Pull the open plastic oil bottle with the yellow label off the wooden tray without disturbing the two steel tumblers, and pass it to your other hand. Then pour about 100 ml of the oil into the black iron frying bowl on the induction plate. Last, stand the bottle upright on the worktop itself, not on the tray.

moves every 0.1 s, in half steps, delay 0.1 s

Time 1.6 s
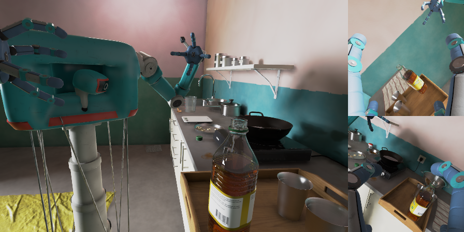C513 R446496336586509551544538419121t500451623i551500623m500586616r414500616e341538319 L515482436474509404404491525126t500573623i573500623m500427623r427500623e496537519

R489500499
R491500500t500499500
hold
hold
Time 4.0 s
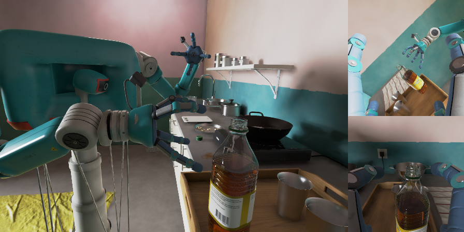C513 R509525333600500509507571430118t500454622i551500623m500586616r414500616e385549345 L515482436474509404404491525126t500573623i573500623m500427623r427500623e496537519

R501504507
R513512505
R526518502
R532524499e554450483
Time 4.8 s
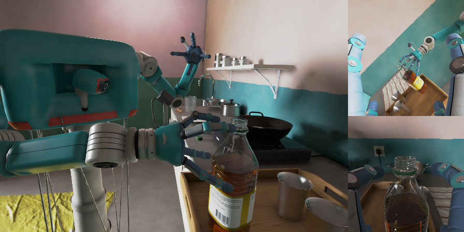C513 R523533330599499510508571430118t500454622i551500623m500586616r414500616e394541343 L515482436474509404404491525126t500573623i573500623m500427623r427500623e495537519

R521498507e568446529
R505494507
R493492505
hold
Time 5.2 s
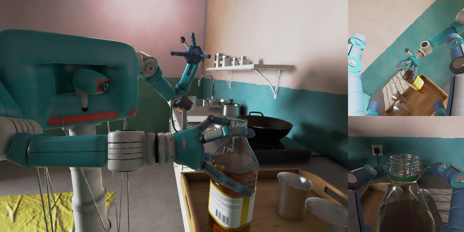C513 R531534331600499510508570429118t500454622i551500623m500586616r414500616e402536347 L515482436474509404404491525126t500573623i573500623m500427623r427500623e496537519

hold
hold
hold
hold
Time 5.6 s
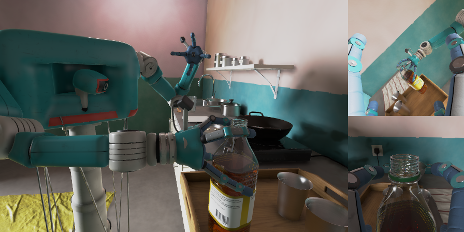C513 R531535331600499510508570429118t500454622i551500623m500586616r414500616e403535347 L515482436474509404404491525126t500573623i573500623m500427623r427500623e496537519

R478488502
hold
R481488501
hold
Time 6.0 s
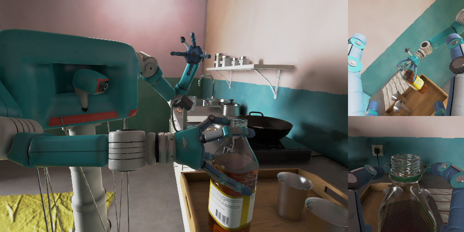C513 R531534331600499510508570429118t500454622i551500623m500586616r414500616e403536347 L515482436474509404404491525126t500573623i573500623m500427623r427500623e496537519

hold
Rt500507499i492500500m500494503r506500503
Rt500512500i494500501m500492505r508500505
Rt500502504i497500502m500492505r508500505
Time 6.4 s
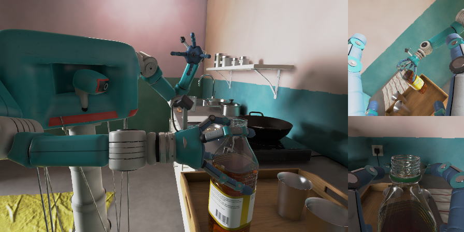C513 R531534331600499510508570429113t500457621i548500623m500583617r417500617e403536347 L515482436474509404404491525126t500573623i573500623m500427623r427500623e496537519

Rt500502504i497500502m500492504r508500504
Rt500502504i497500502m500492504r508500504
Rm500492504r508500504
Rt500505501i497500501m500492503r508500503
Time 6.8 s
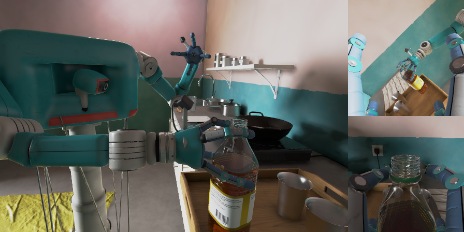C513 R531534331600499510508570429099t500462626i545500625m500574623r426500623e403536347 L515482436474509404404491525126t500573623i573500623m500427623r427500623e496537519

Rt500506501i497500501m500491503r509500503
Rt500506501i497500501m500492503
Rt500506501i497500501m500491503r509500503
Rt500506500i497500501
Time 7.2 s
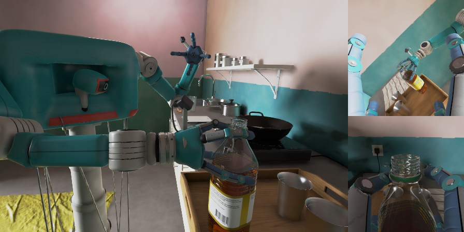C513 R531534331600499510508570429086t500469627i542500626m500568625r431500625e403536347 L515482436474509404404491525126t500573623i573500623m500427623r427500623e496537519

Rt500507500i497500501m500492502
Rt500507500i497500501
Rt500507500i496500501
Rt500508500i495500501
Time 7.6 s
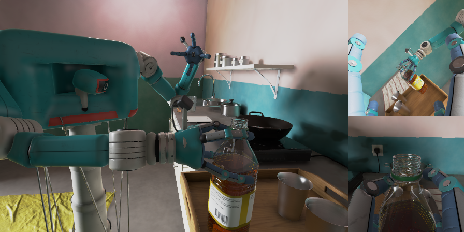C513 R531534331600499510508570429081t500472628i539500628m500567625r432500625e403536347 L515482436474509404404491525126t500573623i573500623m500427623r427500623e496537519

R482486500
hold
hold
hold
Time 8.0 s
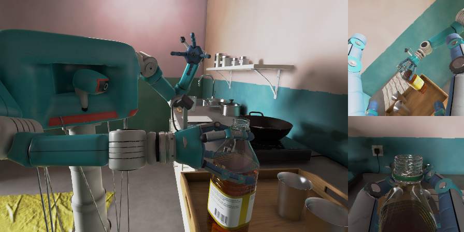C513 R531534331600499510508570429081t500474629i534500628m500568625r433500626e403535347 L515482436474509404404491525126t500573623i573500623m500427623r427500623e496537519

Lt500502499i502500499m500498499r498500499
Lt500511495i511500495m500489495r489500495
Lt500522486i523500486m500477486r477500486
Lt500527480i528500479m500472479r472500479
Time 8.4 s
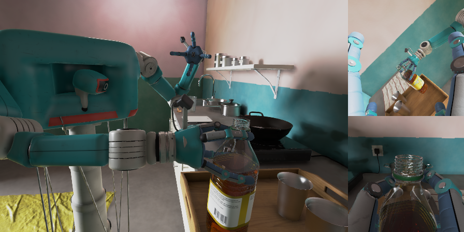C513 R531534331600499510508570429081t500474629i534500628m500568625r433500625e403535347 L515482436474509404404491525126t500579621i578500621m500422621r422500621e496537519

Lt500522481i523500480m500477480r477500480
hold
Lt500505494
hold
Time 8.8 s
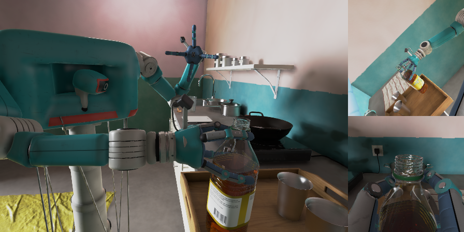C513 R531534331600499510508571429081t500474629i534500628m500568625r433500625e403535347 L515482436474509404404491525126t500603601i603500601m500396601r397500601e496537519

hold
Ri491500499
hold
hold
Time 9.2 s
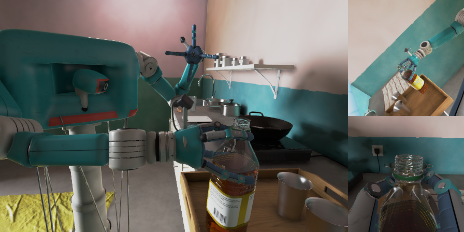C513 R531534331600499510508570429081t500474629i532500628m500568625r432500625e403535347 L515482436474509404404491525126t500604600i604500600m500396600r396500600e496537519

Ri491500498
hold
hold
Rr508500502
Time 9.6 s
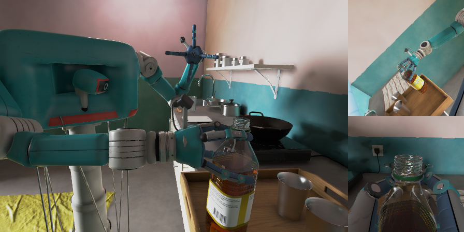C513 R531534331600499510508570429081t500474629i530500628m500568625r432500625e403535347 L515482436474509404404491525126t500604600i604500600m500396600r396500600e496537519

Ri493500498
hold
hold
R483484502
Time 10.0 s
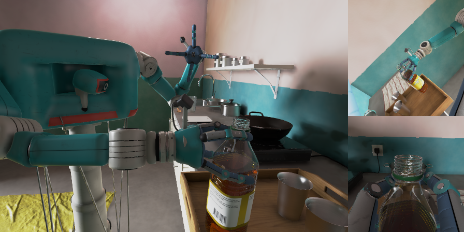C513 R531534331600499510507570429081t500474629i530500628m500568625r432500625e403535347 L515482436474509404404491525126t500604600i604500600m500396600r396500600e496537519

R483478502
R483468502 L495498504
R482460504501500498500
R481458506t500504499
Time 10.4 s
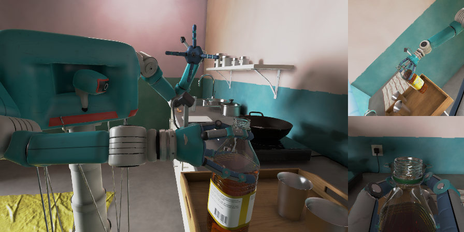C513 R531533330600500510507571429080t500475629i529500627m500569625r433500625e403535345 L516482436474509404404490525126t500604600i604500600m500396600r396500600e496537519

R480462508m500491503r505501501
hold
R479480505498502499500
hold
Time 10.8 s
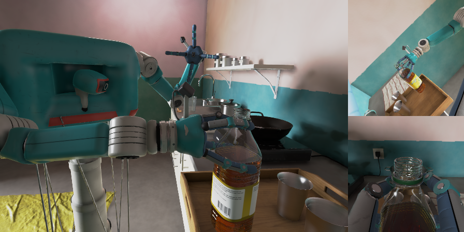C513 R531529331599499510508571430081t500475629i529500627m500569624r434500626e403533344 L516482436474509404404490525126t500604600i604500600m500396600r396500600e496537519

hold
hold
hold
hold
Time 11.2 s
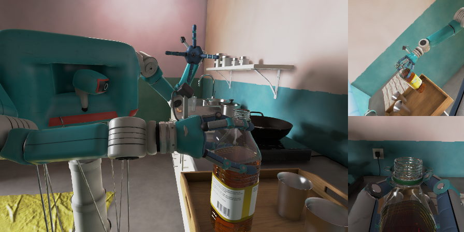C513 R531529331599499510508570430081t500475629i529500627m500569624r434500625e402534344 L516482436474509404404490525126t500604600i604500600m500396600r396500600e496537519

R479484505
hold
hold
hold
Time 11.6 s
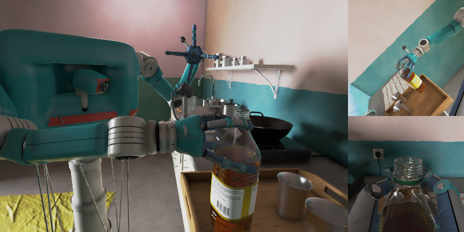C513 R531529331599499510508571430081t500475629i529500627m500569624r434500625e402534344 L516482436474509404404490525126t500604600i604500600m500396600r396500600e496537519

hold
R478476507 L501506498501502503500t500495505i492500508m500508508r508500508
R476464507500500500500 L508514489502502505500t500489509i488500511m500512511r512500511
R469446506500498500500 L519528474502504508500i489500509m500511509r511500509
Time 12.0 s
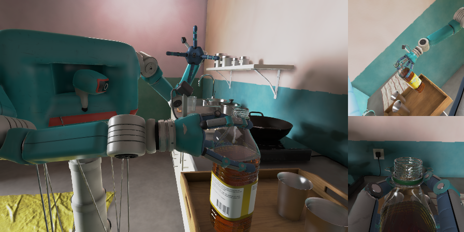C513 R530527331599499511508571430081t500475629i529500627m500569624r434500625e402534343 L517483435473509404404489526126t500601604i600500605m500400605r400500605e496537518

R464434508499496502500 L524542459505508512500t500496501i496500502m500504502r504500502
R452428509501492503500 L520556445507510517500t500503495i501500498m500499498r499500498
R441430514502488501500e493474467 L508564434506512519500t500502496i508500493m500492493r492500493
R429444523502482501500e485480465 L489566431506512519500t500494503i515500485m500485485r485500485
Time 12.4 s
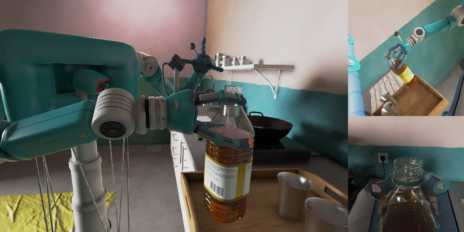C513 R525516331599500515511570430080t500475629i529500627m500569625r434500626e398532337 L522494424466509406408477531126t500593610i590500614m500410614r410500614e499538515

R421458533500476500500e480488469 L474566430508510520500t500495504i514500486m500486486r486500486
R419474541500474500500e479498480 L464564431508510520500t500495504
R421484546500474500500e482504491 L459562433508510520500t500501500i504500496m500496496r496500496
R423490547500474500500e485508499 L457562432509512521500t500493504i494500507m500506507r506500507
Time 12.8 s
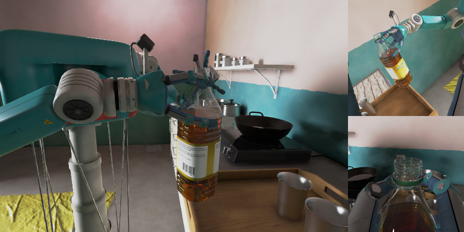C513 R510509338595500532523571433080t500475629i529500627m500569625r434500626e388533328 L518508408457508410415462537126t500587614i602500602m500398602r398500602e501542509

R426494546500476500500e488510501 L460562431508512523500t500498502i498500502m500502502r502500502
R433494541500478500500e494508503 L466564428508512523500i490500508m500510508r510500508
R443494535500480500500e502504505 L473566427510514524500i488500508m500512508r512500508
R457494525499486497500e511500506 L480566423510514524500i488500509m500512509r512500509
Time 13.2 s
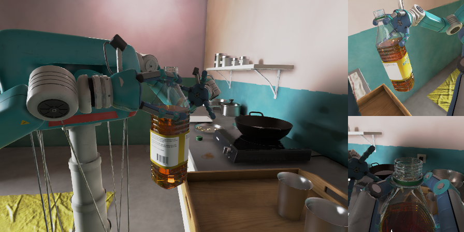C513 R496508347587501549534571438080t500475629i529500627m500569625r434500626e379537325 L510522392447506415427445542126t500585616i596500608m500404608r404500608e502548499

R473496517500492500500 L484564424509512521500t500492504
R484496509500496500500 L481554429509510518500t500480508i477500511m500523511r523500511
L478540439506508514500t500501499i497500502m500503502r503500502
L478524457504506509500
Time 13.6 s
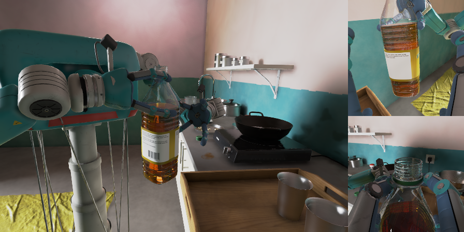C513 R491508350584500554538571440080t500475629i529500627m500569625r434500626e376538325 L507535375439501421441432544126t500574621i579500619m500421619r421500619e504553484

L483512473503502504500
L490506490502500501500
L494502499
hold
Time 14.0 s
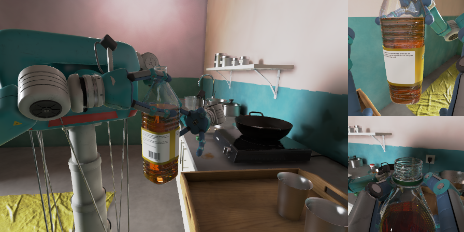C513 R491508350584500554538571440080t500475629i529500627m500569625r434500626e376538325 L505538370437501422445429544126t500585616i584500616m500416616r416500616e505554478

hold
hold
hold
R495496502 L494500503
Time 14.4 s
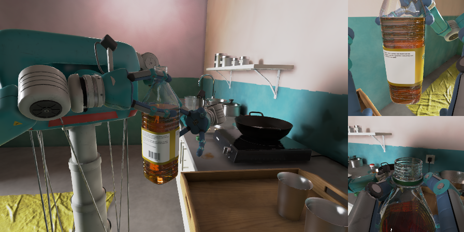C513 R491508350584500554538571440080t500475629i529500627m500569625r434500626e376538325 L505538370437501422445429544126t500585616i584500616m500416616r416500616e505554478

R496498503 L491500504
hold
R495498502
hold
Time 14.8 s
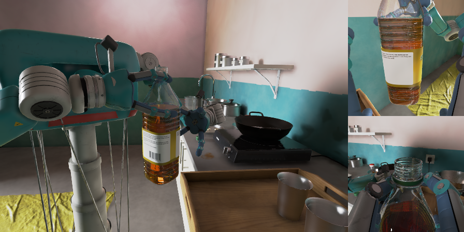C513 R491509350584500554538571440080t500475629i529500627m500569625r434500626e376538325 L505538370437501422445429544126t500585616i584500616m500416616r416500616e504554478

hold
L487502491499502502500t500495503i494500504m500506504r506500504
L479504475501504503500
L470504459501508503500i494500504m500506504r506500504
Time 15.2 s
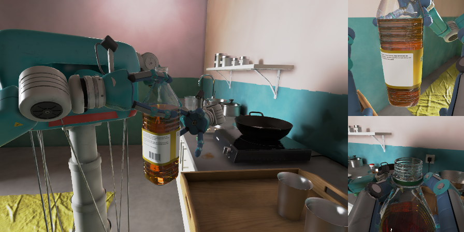C513 R491509350584500554538571440080t500475629i529500627m500569625r434500626e376538325 L503538368437500423446429545126t500583617i583500618m500417618r417500618e504554477

L462506448500510504500t500497503i494500504m500506504r507500504
L456506447t500497502i494500503m500506503r507500503
L453502452500502500500t500497502i493500503m500507503r507500503
L460500465t500495503i492500502m500508502r506500502
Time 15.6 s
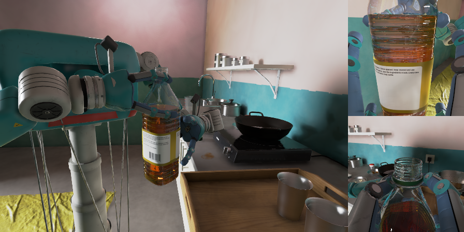C513 R492509350584500554538571440080t500475629i529500627m500569625r434500626e376538325 L496539357433498426450427547126t500578620i576500622m500424622r425500622e504556467

L473500479i495500501m500505501r505500501
L485500490t500496502i494500500m500506500r506500500
Lt500495501i495500500m500505500
Lt500495501i501500500m500505500r504500500
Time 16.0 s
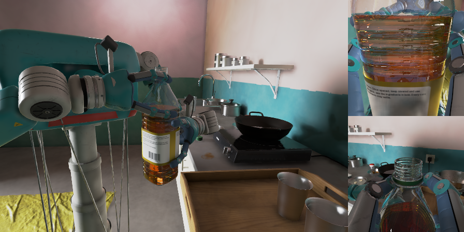C513 R491509350584500554538571440080t500475629i529500627m500569625r434500626e376538325 L492539352432498426450427548126t500573623i568500623m500432623r433500623e503556462

Lt500495500m500505500r505500500
Lt500495500m500505500r505500500
Lm500499500r505500500
Lt500496500r499500500
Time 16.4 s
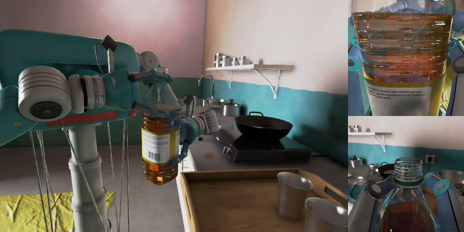C513 R491509350584500554538571441080t500475629i529500627m500569625r434500626e376538325 L492539352432498426450427548117t500567623i570500623m500436623r437500623e503556462

Lt500496500r499500500
Lt500496500
Lt500497500
Lt500498500
